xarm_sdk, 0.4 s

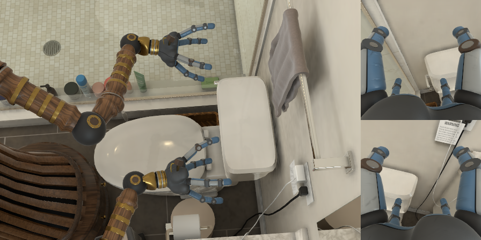R 840 -85 468, 98 13 -17, 0 -82 -57, 195, tips 0 -110 179, 110 0 178, 0 110 178, -109 0 178. L 839 375 468, 98 -12 -17, 0 -82 57, 195, tips 0 110 179, 110 0 179, 0 -110 179, -110 0 178. Camera 759 -475 1985, -2 36 -93, 100 -6 -5
right.set_servo_cartesian([839.6, -84.8, 468.3, -106.8, -53.3, -69.1])
right.set_gripper_position(850)
right.move_thumb(0.0, -109.5, 178.6)
right.move_index(110.2, 0.0, 178.4)
right.move_middle(0.0, 110.0, 178.3)
right.move_ring(-109.4, 0.0, 178.4)
left.set_servo_cartesian([838.6, 375.0, 468.4, 106.6, -53.6, 69.3])
left.set_gripper_position(850)
left.move_thumb(0.0, 109.7, 179.2)
left.move_index(110.1, 0.0, 179.0)
left.move_middle(0.0, -110.2, 179.0)
left.move_ring(-109.6, 0.2, 178.3)

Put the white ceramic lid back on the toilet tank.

finish()
